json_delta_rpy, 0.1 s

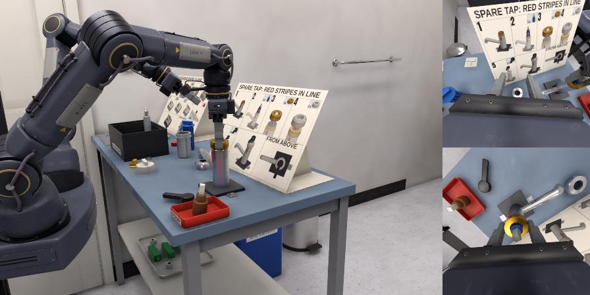R 536 -77 139, 0 0 -100, 26 96 0, 49. L 516 147 229, 76 -9 -64, -11 -99 0, 44. Base. Camera 320 -995 377, 23 94 -26, 97 -24 -4

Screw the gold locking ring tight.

{"right": {"position": {"x": -0.1, "y": 0.2, "z": -0.3}, "rotation": {"roll": 0.0, "pitch": 0.0, "yaw": -11.2}, "grip": 0.36}}
